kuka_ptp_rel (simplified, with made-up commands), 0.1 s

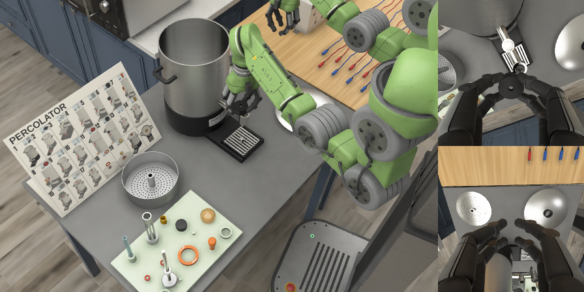R joints 23 -9 87 33 123 144 -65, 494 -370 270, 0 0 -100, -97 26 0, 12, tips 19 -14 146, 18 14 147, -18 14 147, -18 -14 146. L joints -30 -7 83 29 48 -132 124, 478 -25 228, 0 1 -100, -70 -72 -1, 20, tips 20 17 145, 18 -18 146, -18 -18 145, -18 18 145. Torso joints 826. Base. Camera 137 813 1256, 26 -53 -81, -89 -45 1

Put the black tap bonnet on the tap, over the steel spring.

R: PTP_REL {A1 -0.03, A2 -0.07, A3 -0.08, A4 0.13, A5 0.02, A6 -0.05, A7 0.06}
L: PTP_REL {A1 -0.41, A2 0.62, A3 -1.04, A4 0.15, A5 -0.31, A6 0.48, A7 0.09}
L: GRIP(4.6)
L: SET_thumb({thumb_x 0.0, thumb_y 1.1, thumb_z 1.0})
L: SET_index({index_x 0.0, index_y -1.0, index_z 1.0})
L: SET_middle({middle_x 0.0, middle_y -1.0, middle_z 1.0})
L: SET_ring({ring_x 0.0, ring_y 2.1, ring_z 1.0})
